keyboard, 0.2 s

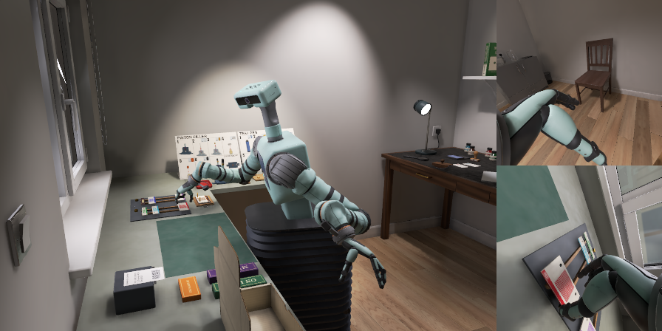R -335 611 1749, -11 92 38, -96 1 -29, 36, tips 12 6 105, 12 72 105, 5 36 63. L 285 533 865, -18 82 -54, -94 2 34, 81, tips 13 10 103, 18 -89 104, 3 -90 105. Base. Camera 649, -1 24 97, 100 2 0

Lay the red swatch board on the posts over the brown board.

R> a4 f13 s1
